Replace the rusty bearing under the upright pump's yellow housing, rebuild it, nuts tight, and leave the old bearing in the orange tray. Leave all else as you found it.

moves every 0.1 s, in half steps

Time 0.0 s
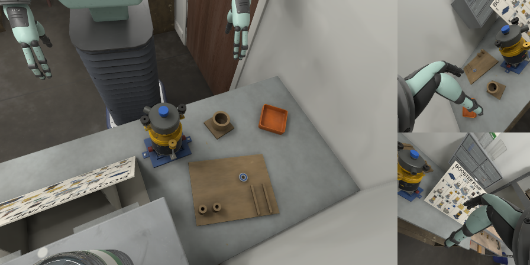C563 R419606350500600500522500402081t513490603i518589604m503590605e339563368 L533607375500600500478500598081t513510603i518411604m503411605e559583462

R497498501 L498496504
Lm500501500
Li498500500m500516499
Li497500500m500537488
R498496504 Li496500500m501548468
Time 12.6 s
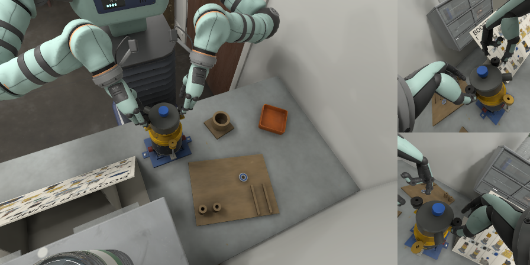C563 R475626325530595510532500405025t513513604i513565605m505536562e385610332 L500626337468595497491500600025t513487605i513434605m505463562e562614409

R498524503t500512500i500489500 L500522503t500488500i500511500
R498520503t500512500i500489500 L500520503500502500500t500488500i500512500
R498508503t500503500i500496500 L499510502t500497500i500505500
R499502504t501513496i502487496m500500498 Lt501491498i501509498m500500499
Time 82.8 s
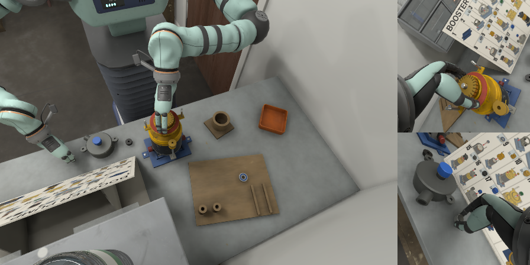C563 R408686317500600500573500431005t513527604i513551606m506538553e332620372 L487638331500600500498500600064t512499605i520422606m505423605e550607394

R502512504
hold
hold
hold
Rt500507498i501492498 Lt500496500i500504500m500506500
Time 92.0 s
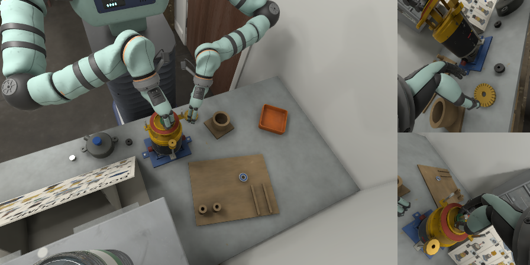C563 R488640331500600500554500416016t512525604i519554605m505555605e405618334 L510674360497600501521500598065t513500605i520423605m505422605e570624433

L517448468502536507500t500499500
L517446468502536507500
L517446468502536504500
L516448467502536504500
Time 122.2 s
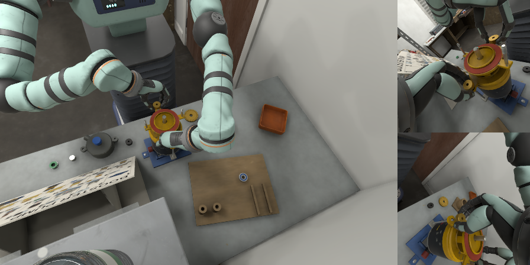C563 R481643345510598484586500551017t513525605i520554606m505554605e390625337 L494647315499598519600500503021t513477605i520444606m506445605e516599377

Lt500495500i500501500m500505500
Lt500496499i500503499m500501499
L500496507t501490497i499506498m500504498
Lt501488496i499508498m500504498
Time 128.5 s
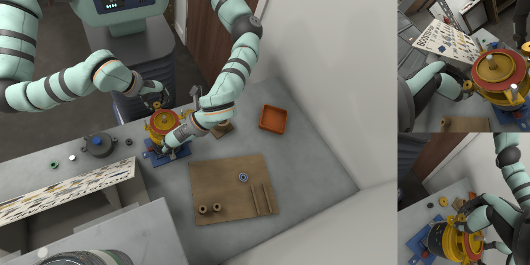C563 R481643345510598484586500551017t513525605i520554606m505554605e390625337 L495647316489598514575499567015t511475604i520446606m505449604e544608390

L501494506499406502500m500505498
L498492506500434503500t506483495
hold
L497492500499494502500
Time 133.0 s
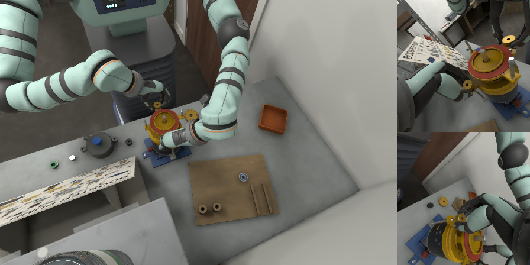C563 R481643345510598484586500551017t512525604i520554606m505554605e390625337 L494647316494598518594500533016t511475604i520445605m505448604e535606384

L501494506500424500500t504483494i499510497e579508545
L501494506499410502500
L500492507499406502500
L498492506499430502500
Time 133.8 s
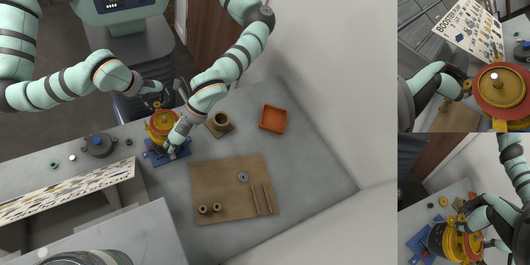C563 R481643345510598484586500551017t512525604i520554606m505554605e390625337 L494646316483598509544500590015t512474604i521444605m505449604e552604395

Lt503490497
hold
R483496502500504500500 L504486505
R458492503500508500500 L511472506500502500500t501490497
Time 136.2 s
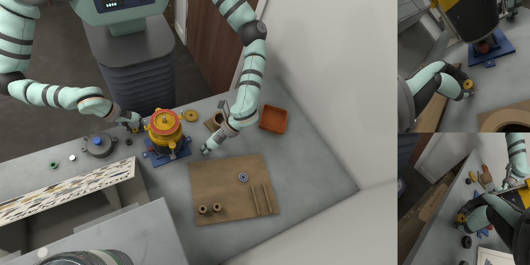C563 R457687346504598482598499518017t513524605i519553605m505554605e363650366 L524687331485598512563500577016t513475604i520444605m506448604e558628412

R499500502t500499500i499500500m500501500 Lt501500500i499500500m500499500
R499498502i500501500 Lt501501500i500499500
Rt500499500i500502500m500502500 Lt500502500i500498500m500497500
R500482500t500499500i500503500m500503500 L499484502500502500500t500502500i500498500
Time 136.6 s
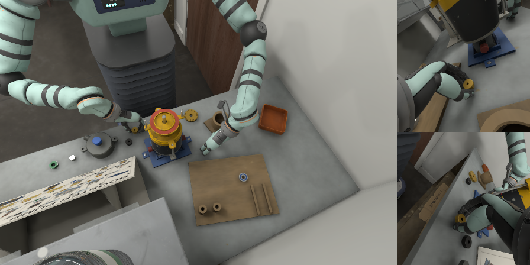C563 R457687346504598482598500518020t513522605i519554605m505555605e363650366 L524687331485598512563500577018t513476605i520442605m506448604e558628412

R502456501502498501500t500497500i500504500m500504500 L499458502498504499500t500504500i500497500m500495501
R502428501504494501500t500495500i500506500m500505500 L491430498497510498500t500506500i500495500m500494501
R502406501507492500500t500496500i500504500 L479410494496516495500t500505500i500498500m500494501
R504396501509490502500 L467402487495520494500
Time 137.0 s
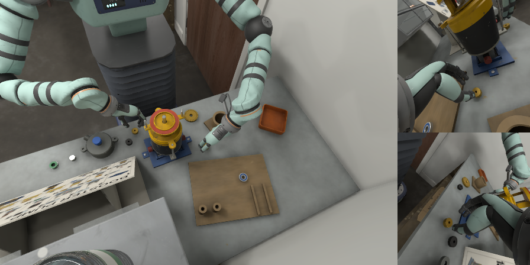C563 R458673346504599485598500522029t512518605i519560605m505560605e363643357 L522674330488599511569500572029t513481605i520438605m506441605e560621411

R510392500509488502500i501501500e526440434 L456404481495524494500
R520396500510488503500e535442438 L446410478494524495500
R528406499510488503500e545442441 L441412475492522494500
R537422498508490503500e551450451 L438416472492522494500
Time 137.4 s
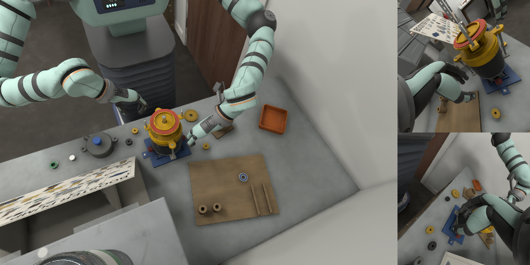C563 R462651345502600492595500531031t512517605i520561605m505561605e370629343 L511654325495600507581500559030t513482605i520439605m506440605e558611402

R544442501506492502500 L432424473492524497500
R559462502507492500500 L435440473492522497500
R573480501507490500500 L443464476494516498500
R568504500506492502500 L458496483494512498500
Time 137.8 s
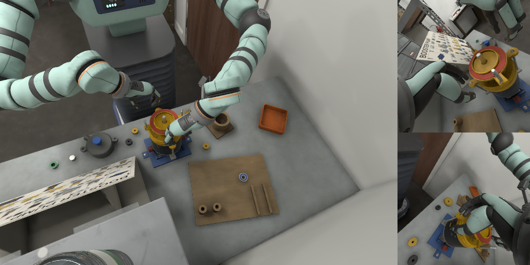C563 R474642345501600498593500537031t512517605i520561605m505561605e385623336 L497642318499600503589500546030t513482605i520439605m506440605e548605392

R547528501504494501500 L475528490494512498500
R523538503503496500500 L487542497496508499500
R505540504 L494542501
R499528502 L498528503
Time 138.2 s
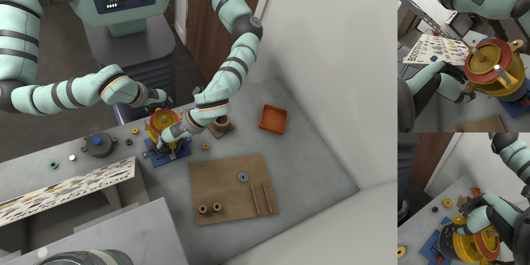C563 R481650345500600500592500540031t512517605i520561605m505561605e391627338 L494650316500600500592500540030t513482605i520439605m506440605e544610390

L499508504
R500500503
hold
Rt500502500 Lt500498500i500501500m500501500
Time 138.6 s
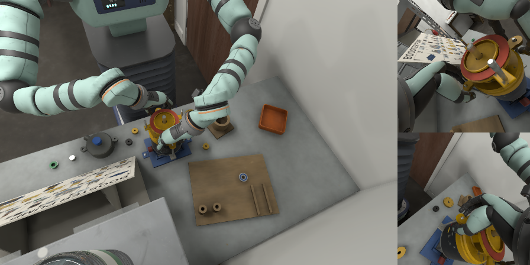C563 R481652345500600500592500540031t512517605i520561605m505561605e391628338 L494651316500600500591500540030t513482605i520439605m506440605e544611391

Rt500508500i500494500m500494500 Lt500493500i500506500m500506500
R500496503t500512500i500489500m500489500 L500498503500502500500t500488500i500512500m500511500
Rt500506499i499498500m500498500 Lt500491498i500504499m500504499
R500496503t501515495i499493498m500493497 Lt500499500i500502500m500502500
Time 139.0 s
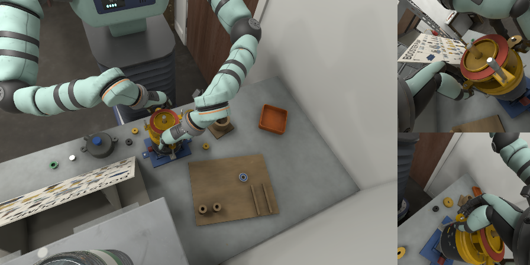C563 R481651345500600500592500540017t512525605i520554605m505554606e391628338 L494651316500600500592500540016t513475605i520446606m506447605e544611391

Rt503524490i498490496m500490495 Lt500494498i499504499m500503499
Rt504529487i498486495m499486494 Lt501484495i499511497m499509497
Rt504527488 Lt503473489i498515495m499514494
Lt504471487i498515494
Rm500488495 Lt504476490i498513495m499511495
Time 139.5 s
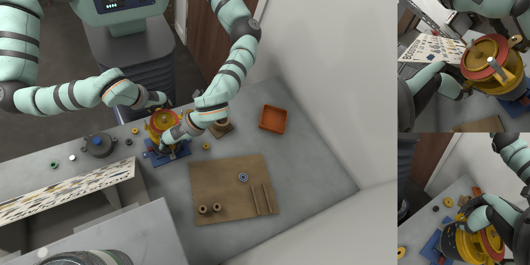C563 R481652345500600500592500540012t511528604i520553604m504553604e391628338 L494652316500600500592500540011t512472604i521448605m505449605e544611391

Lt505475489i497515495m499511495
Lt505474488i497515494m499512494
hold
R500494503 L499494504i497516494m501510495
R500490503 L498490503
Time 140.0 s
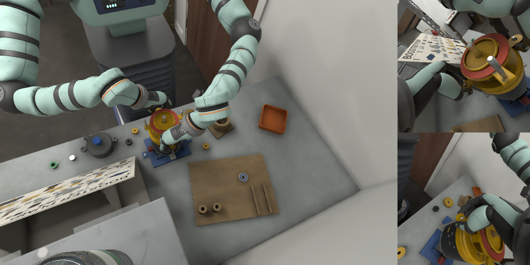C563 R481651345500600500592500540012t511528604i520553604m505553604e391628338 L494652316500600500592500540010t512472604i521447605m504452604e544611391

R500486503e507498500 L496486505t504475489m501508496
R500482503e507496498 L498482506
R499478504e506492495 L498476506t504477490m499507497
R499476504 L498474506
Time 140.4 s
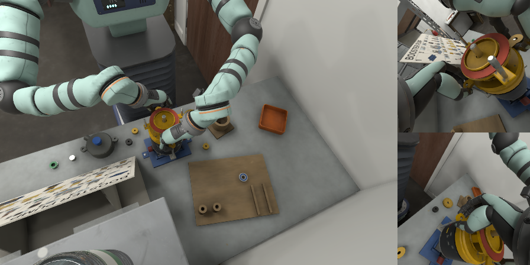C563 R481649345500600500592500540012t511528604i520553604m505553605e392628338 L494650316500600500592500540010t512472604i521447606m505451604e545610390

R500480503 L498478506t504479491i497515494m500506497
R500490503 Lt504480492
Li497514495
Rt506526488 L499496502
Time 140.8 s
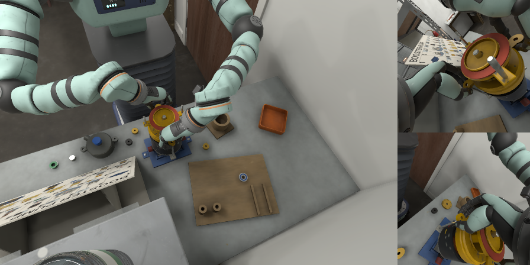C563 R481647346500600500592500540012t511528604i520553605m505553605e392626337 L494647316500600500592500540011t513472604i521447605m505451604e545609390

hold
hold
R499480502 L499480504e500484497
R499458502 L499458504
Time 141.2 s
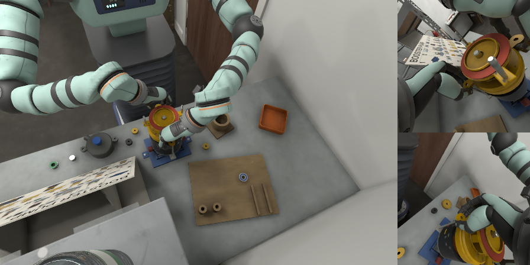C563 R481646346500600500592500540012t512528604i520553605m505553605e392625337 L494646316500600500592500540011t513472604i521447606m505451604e545607390

R499444502 L499442504
R499436502 L499436504i497515494
R500432500 L500432503t503481493i497514495m500505498
R502432501 L500432503t504479491i497516494m500507497
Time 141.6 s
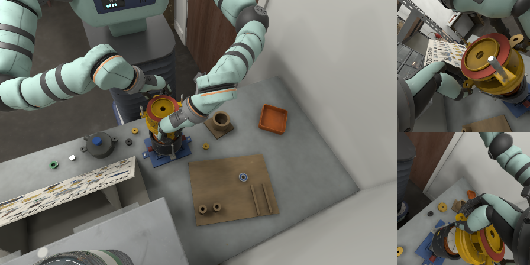C563 R481633346500600500591500540012t512528604i520553605m505553605e393616333 L494633316500600500592500540011t513472604i520447606m505451604e546600389

R504434505e518458486 L504436508500498500500t503481493i497514495m500506498
R510436510500498500500e524462488 L513438513t503486495i498512496m500503499
R529454522500496500500e540472493 L530456526500496500500t503485495
R549482538500496500500e557488501 L554484542500494500500m500504498
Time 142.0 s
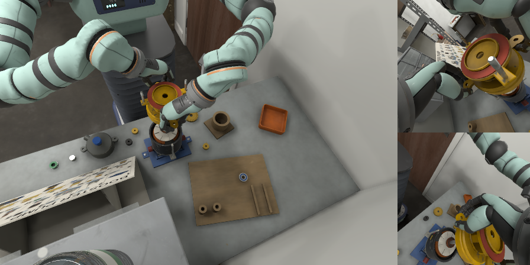C563 R484622348500600500591500542012t512528604i520553605m505553605e399608331 L497622319500600500591500541011t513472604i521447606m505450605e549593391

R563508546499496502500e567506508 L571510552500494500500t503484494i497513495
R569528551500494500500 L576528556500494500500t503481493i497514495m500506497
R569540551500494500500 L574542555501494498500t504479492i497516494m500507497
R565546550498494499500 L571546552503494500500t504476489i497517493m500509496
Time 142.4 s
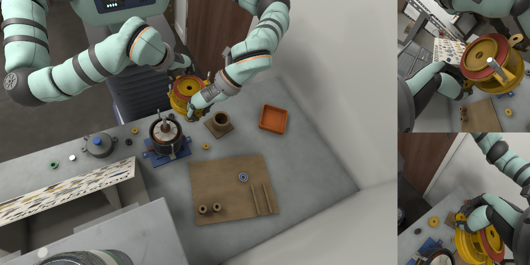C563 R499628358499600500589501546012t512528604i520553605m505553605e414611334 L514628330500600499589500546011t512472604i520447606m505450604e563598405

R562550548500494497500 L568548552502494501500t504475489i497518493
R562552548501494498500 L568550552500494500500t505474489i497519493m500509496
R562550548498494499500 L567550551501492498500t504478491i497518493m500507497
R562550548498494499500 L568550552501492498500t505476490i496519493m500508497
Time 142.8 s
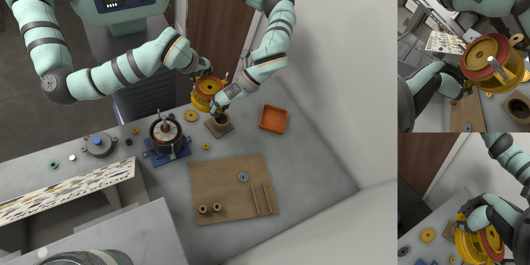C563 R513639369499600500586500551012t512528604i520553605m505553605e427618341 L530640341500600500586501551010t513472604i522447606m505451604e571604420

R563550546498494499500e559532548 L568550552501494498500t504478491i496517493m499507497
R561552545500494497500 L567548551501494498500t504480492i497516494m499506497
R560552544500494497500 L565550550500494500500t504482494i497515495m500505498
R559554545498496499500 L563554549500494500500t503484494i496514495m500504498
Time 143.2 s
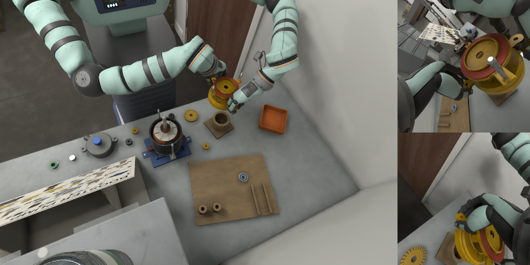C563 R528652379500600500583500556012t512528604i520553605m505553605e440623351 L545652352499600499584501555010t513472604i522447606m505451604e576608435

R557558544500496500500e551494545 L562558548501494498500t503485495
R555562543501494498500e552478537 L560562546501494498500t503485495i497513495m500503499
R548568537500494497500e549478541 L554568542500492500500t503486496e500518536
R540574531498494499500e547484551 L548572537500492500500t503485495
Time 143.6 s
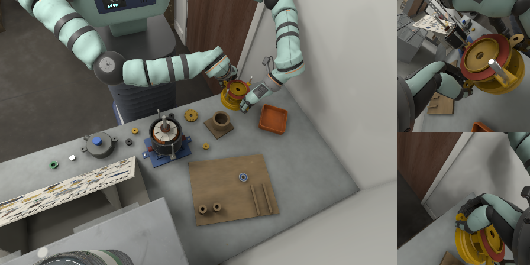C563 R540667388499600501580500560012t512528604i520553605m505553605e451621361 L559667362499600500581501559011t513473604i520448606m505451605e577612446

R529570522498494499500e540490553 L535568527501494498500
R514556511e525500540 L516560515501496498500
R503530502500500497500e511504521 L505538506
Re503502510 L499512502
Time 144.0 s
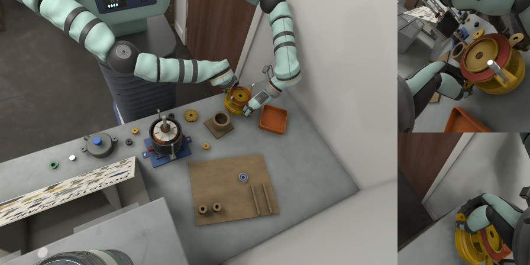C563 R545679391499600500578500562012t512528604i520553605m505553605e457620369 L565681366499600500579501562011t513473605i520448606m505451605e575618448

hold
L496494502
hold
R494500505498504499500t507526488m499487493 L491496505498502499500
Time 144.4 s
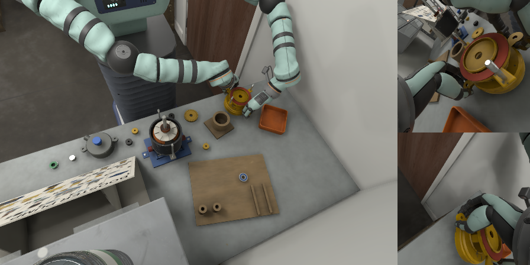C563 R545679391500600500578500562012t512528604i520553605m505553605e457620369 L565681366499600500579500562011t513473605i520448606m505451605e575618448

R486508512498508499500e494496485 L480500510500506497500
R483514512498508499500e495492486 L478504509501506498500
R488514506e501496498 L486506505500504500500
R494508501e505500506 L495506504
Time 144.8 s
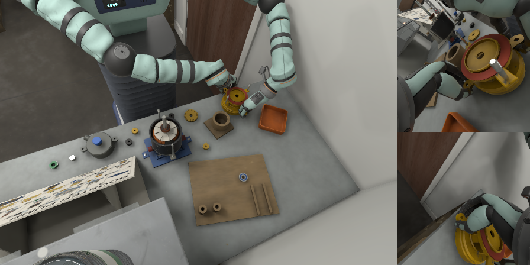C563 R543683393501600500581500559013t512528604i520553605m504553604e455619367 L561683367500600500581500559011t513473604i520448606m505451605e575619448

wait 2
Lt504483494i497514495
Rt506525489m500488495 Lt504484494
Rt503512496i499494498m500494498 L499500502t502492498i499507498m500502499
Rt500499500i500501500m500499500 Lt500501500i501500500m500499500
Rm500501500 Lt500501500i500499500
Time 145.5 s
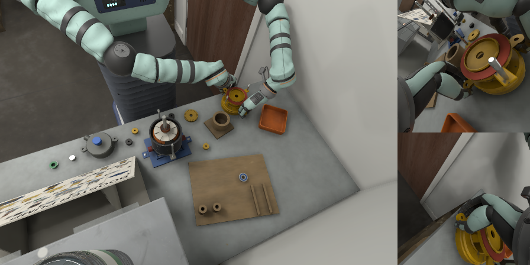C563 R543683393501600500581500559014t512527604i520554605m504554604e456619367 L561683367500600500581500559012t513474605i521447606m505451605e575620448

Rt500499500i500502500m500502500 Lt500502500i500498500m500498500
Rt500499500i500502500m500502500 Lt500502500i499498500m500497500
Rt500497500i500503500m500503500 Lt500503500i500497500m500496501
Rt501488500i500510500m500511500 Lt500508500i499492500m500488501
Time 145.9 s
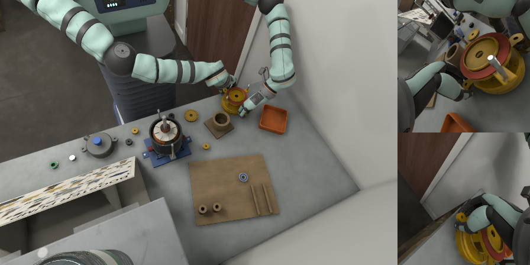C563 R543683393500600500581500559018t512525604i520556605m504555604e456619367 L562683367500600500581500559018t512476605i520444606m505448605e575620448

Rt501488500i500510500m501515500 Lt500510500i500490500m501483500
Ri500507500m501515500 Lm501488500
Rm501505501 Lm500495500
Rm500498501
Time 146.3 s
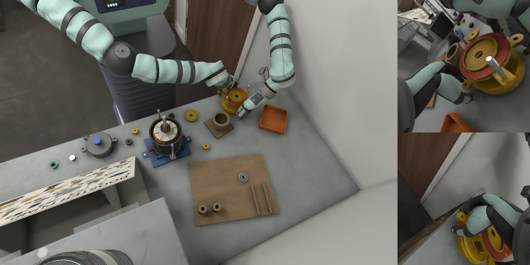C563 R543683393500600500581500559042t513514604i520565605m505571604e456619367 L562683367500600500581500559039t512485605i520435606m505434605e575620448

Rm500495501 Lm500501500
hold
hold
hold
hold
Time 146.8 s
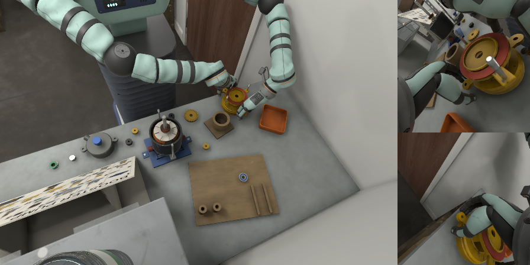C563 R543683393500600500581500559040t513513604i520565605m505566605e456619367 L562683367500600500581500559039t512486605i521434606m505435605e575620448

R496480502
R496454502501504498500e503462477 L497494500
R494428498502510497500e496440459 L497492500
R488408493505518494500e486430446
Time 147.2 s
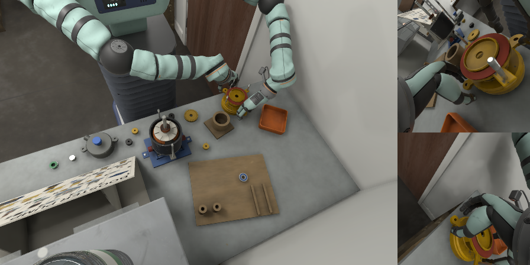C563 R543675392502600500583499556040t513513604i520565605m505566605e455611361 L562683367500600500581500559039t512486605i521434606m505435605e575619448

R479400489506522492500e472432441 L496482502500498500500
R468400483506522492500e463432444 L493462500
R458406473505522491500 L477448484500492500500
R448414463505522491500 L453444466500486500500
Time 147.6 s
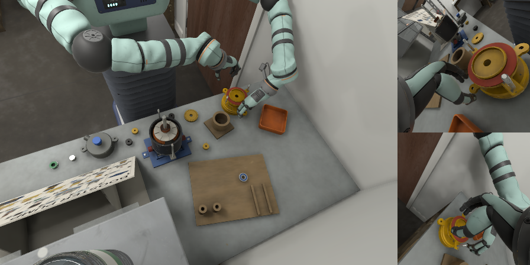C563 R537653388509600503591491540040t513513604i520565605m505566605e447594348 L560676365500600500579500561039t512486605i521434606m505435605e576616448

R437428454505524491500 L435450447500482500500
R427442447505524491500 L430452431500480500500
R421458442503522492500 L431454426500480500500
R418470439503522492500 L431454426498480499500
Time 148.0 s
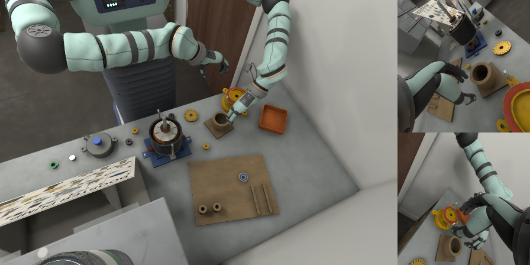C563 R522640377517599503596483523040t513513604i520565605m505566605e429585336 L545666351500600501569499572039t512486605i521434606m505435605e575614437

R416478438502524491500 L427454431497478500500
R415488437502524491500 L421452439499478502500
R414494434502522491500 L413452453500478500500
R414498434502524491500 L404452467500478500500
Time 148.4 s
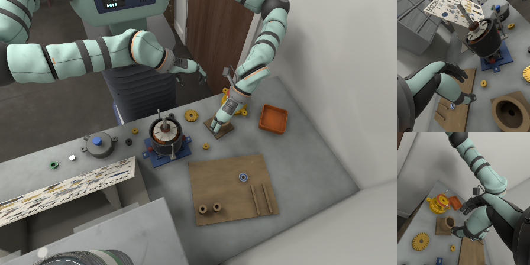C563 R504637362525597501597475506040t513513604i520565605m505566605e405588329 L528657337501600500556499583039t512486605i521434606m505435605e571611423

R413500436499524492500 L399452480499478502500
R415502437499524492500 L398454492499478502500
R416508438499524492500 L397454496500478500500
R419516438499522492500 L398454497500478500500
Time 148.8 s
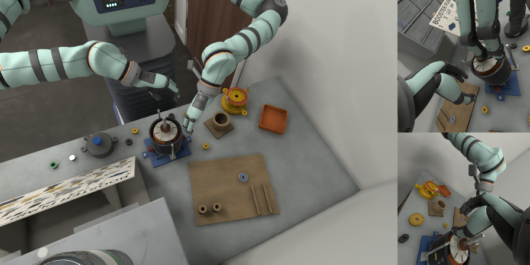C563 R486638348532595496594468488040t513513604i520565605m505566605e380593331 L506647334501600500542500591039t512486605i521434606m505435605e565606410

R427530444499522492500 L405460492499480502500
R437546454497522490500 L415470485499482502500
R456552469498518493500 L443496486500486500500
R478550486498512496500 L473526492500492500500
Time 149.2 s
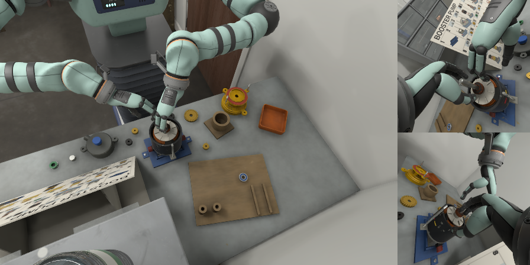C563 R472647337537592490589462474040t513513604i520565605m505566605e363602337 L488642331501600500529500596039t512486605i521434606m505435605e555603397

R495534496 L493544500
R503514502 L502546504
R502500504500502500500 L502532504
L500512503
